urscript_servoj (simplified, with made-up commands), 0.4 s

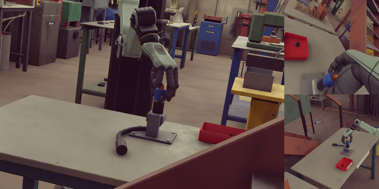R joints -30 48 74 16 -88 -24, 683 430 143, 1 -1 -100, 53 85 0, 43, tips 19 25 148, 31 87 150, 8 88 150, -13 48 80. Torso joints 559. Camera 2093 900 458, -91 -35 -21, -38 92 13
servoj([-0.5211, 0.8309, 1.2887, 0.2757, -1.5326, -0.4164])
rq_move(159)
set_thumb([0.019, 0.025, 0.148])
set_index([0.031, 0.087, 0.150])
set_middle([0.008, 0.088, 0.150])
set_ring([-0.013, 0.048, 0.080])
set_torso([0.559])

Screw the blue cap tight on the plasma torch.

servoj([-0.4587, 0.9955, 0.9468, 0.5675, -1.6085, -0.9813])
